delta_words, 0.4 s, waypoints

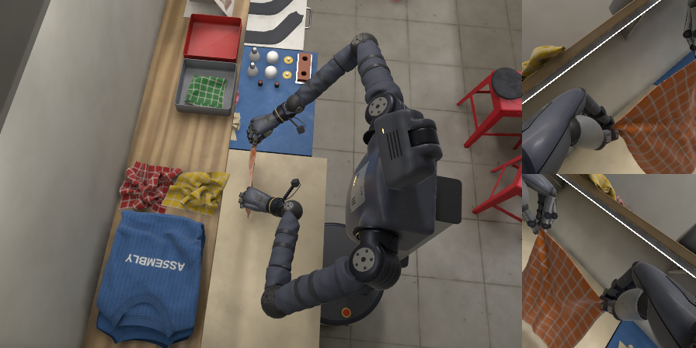R -3 1520 781, -36 90 -25, -84 -43 -34, 0, tips 14 42 125, 21 52 126, 4 48 126, -12 47 121, -28 49 110. L -29 1520 559, -36 90 24, 84 42 -34, 0, tips 13 -37 126, 19 -49 125, 5 -47 124, -13 -47 122, -27 -49 109. Base. Camera 1784, 1 92 39, 100 -1 0

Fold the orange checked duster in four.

R right 23 down 34 tipaway 1 cw 1 tipleft 1t503524490i498485494m501493496r500500500l500501500 L right 22 down 34 near 4 tipnear 1 ccw 1 tipleft 2t504473489i500514494m500504498r500499500l500500500 B500500500
